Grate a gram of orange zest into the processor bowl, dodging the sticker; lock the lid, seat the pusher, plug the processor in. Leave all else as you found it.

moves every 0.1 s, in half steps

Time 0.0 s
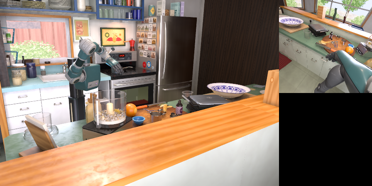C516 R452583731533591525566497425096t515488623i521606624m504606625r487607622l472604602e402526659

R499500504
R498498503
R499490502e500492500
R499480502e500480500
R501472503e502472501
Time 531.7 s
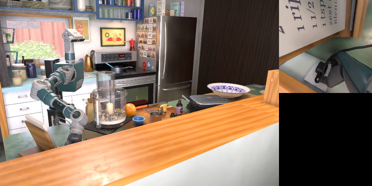C516 R420630453507511401482598510021t517522624i514571625m506545563r490543556l478542550e360577544

hold
hold
hold
hold
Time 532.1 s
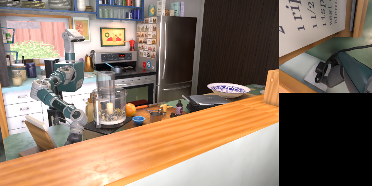C516 R420630453507511401482598510021t517522624i514571625m506545563r490543556l478542550e360577544

hold
hold
hold
hold
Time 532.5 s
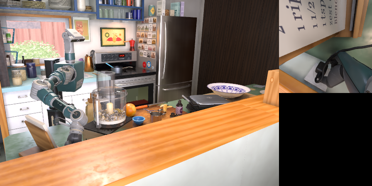C516 R420630453507511401482598510021t517522624i514571625m506545563r490543556l478542550e360577544

hold
hold
hold
hold
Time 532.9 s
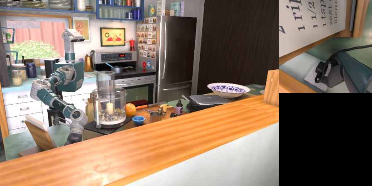C516 R420630453507511401482598510021t517522624i514571625m506545563r490543556l478542550e360577544

hold
hold
hold
hold
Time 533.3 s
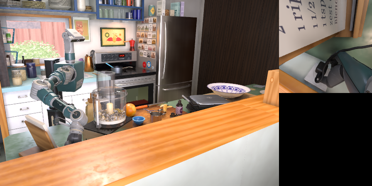C516 R420630453507511401482598510021t517522624i514571625m506545563r490543556l478542550e360577544

hold
hold
hold
hold
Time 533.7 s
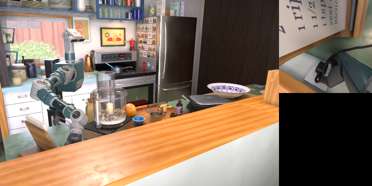C516 R419630453507511401482598510021t517522624i514571626m506545563r490543556l478542550e360577544

hold
hold
hold
hold
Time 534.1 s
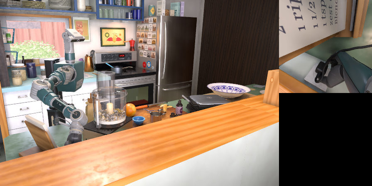C516 R419630453507511401482598510021t517523624i514571626m506545563r490543556l478542550e360577544

hold
hold
hold
hold
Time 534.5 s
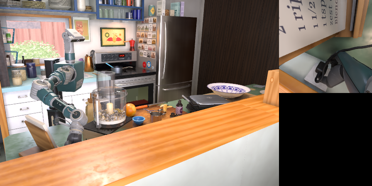C516 R419630452507511401482598510021t517523624i514571626m506545563r490543556l478542550e360577544

hold
hold
hold
hold
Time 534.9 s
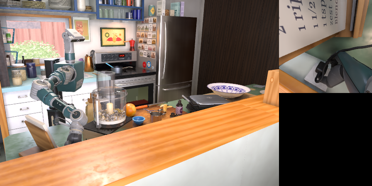C516 R419630452507511401482598510021t517523624i514571626m506545563r490543556l478542550e360577544

hold
hold
hold
hold
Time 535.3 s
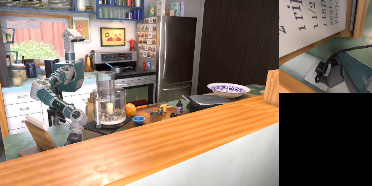C516 R419630452507511401482598510021t517523624i514571626m506545563r490543556l478542550e360577544

hold
hold
hold
hold
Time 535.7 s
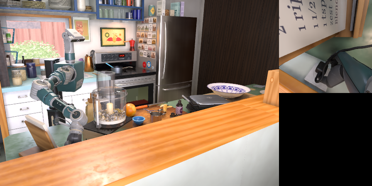C516 R419630452507511401482598510021t517523624i514571626m506545563r490543556l478542550e360577544

hold
hold
hold
hold
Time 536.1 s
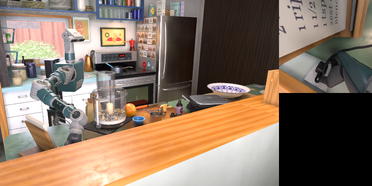C516 R419630452507511401482598510021t518523624i514571626m506545563r490543556l478542550e360577544

hold
hold
hold
hold
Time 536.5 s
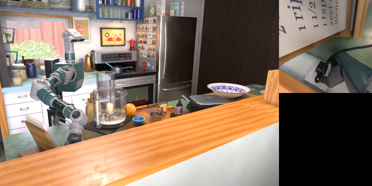C516 R419630452507511401482598510021t518523624i514571626m506545563r490543556l478542550e360577544

hold
hold
hold
hold
